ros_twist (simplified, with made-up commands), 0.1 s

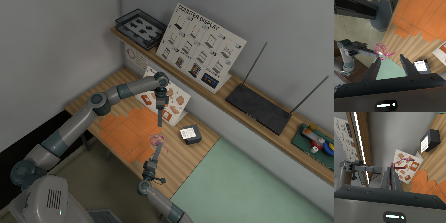R 635 -49 1141, 93 37 0, 0 -1 -100, 6. L 723 35 1211, -29 -32 -90, 73 54 -42, 70. Base. Camera 142 -345 2308, 49 29 -82, 63 -77 11

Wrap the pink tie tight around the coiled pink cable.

right_twist: {linear: {x: 0.000, y: 0.000, z: 0.000}, angular: {x: 0.00, y: 0.00, z: 0.00}}
right_gripper: {position: 0.005}
left_twist: {linear: {x: 0.000, y: 0.000, z: 0.000}, angular: {x: 0.00, y: 0.00, z: 0.00}}
left_gripper: {position: 0.070}
cmd_vel: {linear: {x: -0.007, y: 0.047}, angular: {z: 0.00}}
